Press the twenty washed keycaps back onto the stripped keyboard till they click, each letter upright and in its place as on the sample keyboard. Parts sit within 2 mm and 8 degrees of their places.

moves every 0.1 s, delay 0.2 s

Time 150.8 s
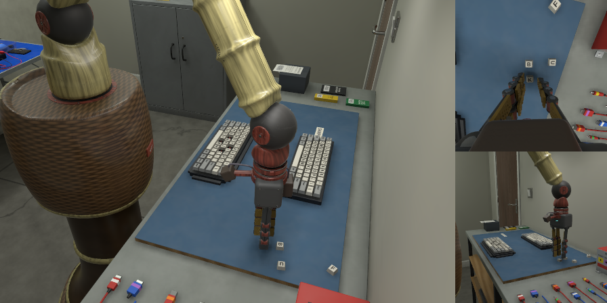C534 R516648391500600500492500400028e462497431

hold
R500498502
hold
hold
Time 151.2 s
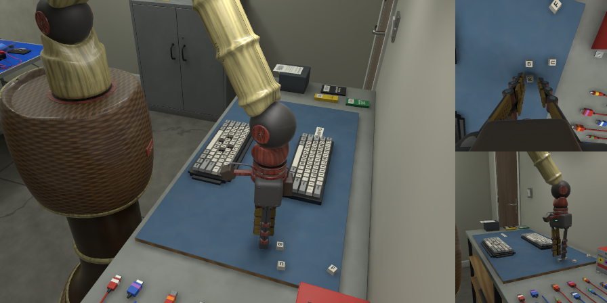C534 R516649391500600500492500400028e462497431

hold
hold
R500504501
R499509501
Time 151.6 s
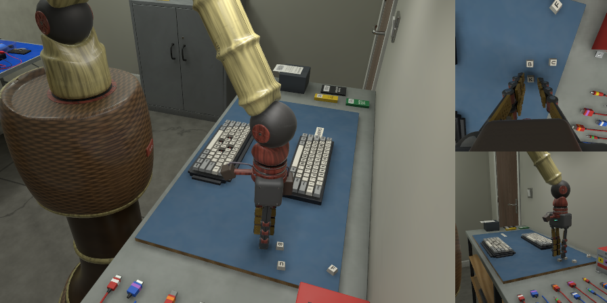C534 R516649391500600500492500400028e462497431

R499510502
R499505501500500500482
R499501501
hold
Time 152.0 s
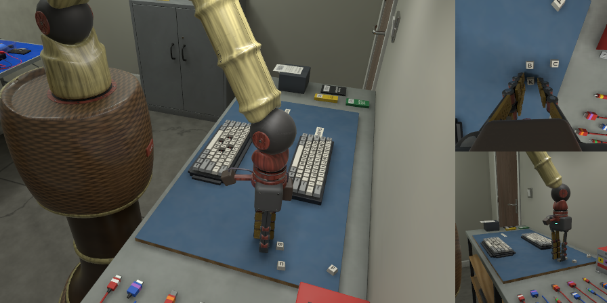C534 R516653391500600500492500400028e464500430

hold
hold
hold
hold
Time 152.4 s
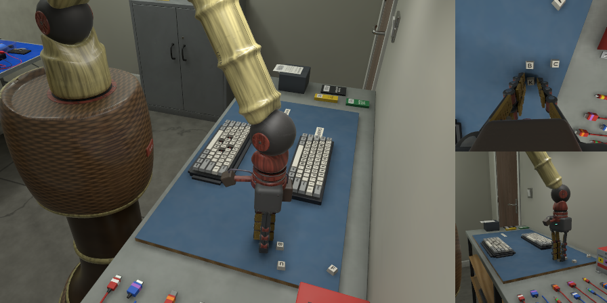C534 R516653391500600500492500400019e464500430

hold
R499496502
R497486508500501500495
R495475516500502500500
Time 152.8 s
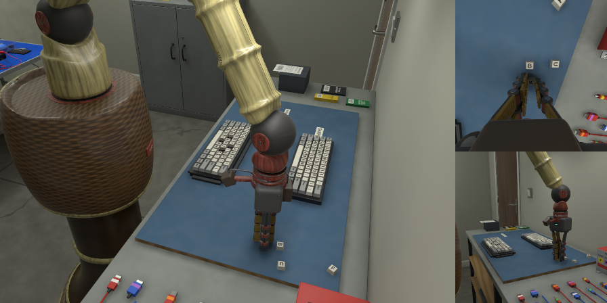C534 R516653391500600500492500400014e464500430

R490472534500504500500
R485477552500505500500
R482486561500505500500
R482493562501505500500
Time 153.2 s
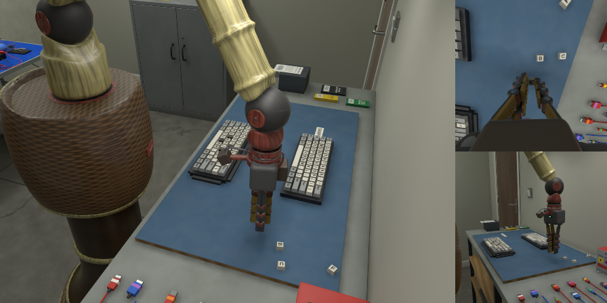C534 R512643404501600499487499401014e459489439

R482498562501505501500
R482499562501505501500
R482499562501505500500
R481499562501505500500
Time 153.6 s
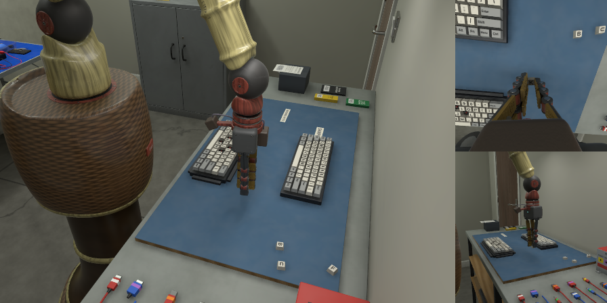C534 R505641430500600499479499402014e456481453

R481499563501505500500
R481500563501504500500
R482501562502504500500
R483502559502505500500
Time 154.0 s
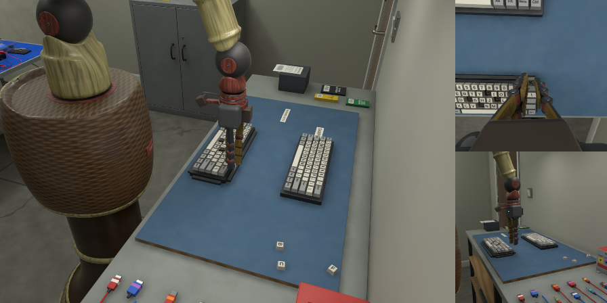C534 R497641457501600498472499404014e453477468

R487504545501504500500
R491506529501503500500
R495504513
hold
